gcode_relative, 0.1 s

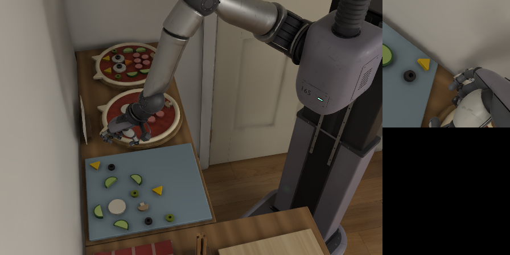R 509 -351 53, 0 -1 -100, 64 -77 1, 32, tips 13 8 92, 13 70 92, 5 37 62, -8 34 55. Base. Camera 929 390 987, -48 -50 -72, -73 68 1

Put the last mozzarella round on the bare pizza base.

G91 G1 X19.0 Y21.2 Z-0.3 A0.2 B-0.3 C-1.4 S32.7
